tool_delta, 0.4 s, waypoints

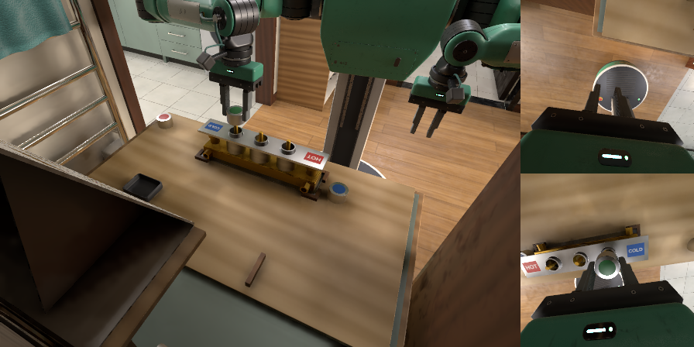R -53 405 622, -4 99 -10, -90 1 44, 43. L 399 442 609, 0 100 0, -90 0 43, 26. Camera 560, 1 70 72, 100 -1 0

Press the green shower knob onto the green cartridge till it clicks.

R501501512500500501490 L500500500500500501500
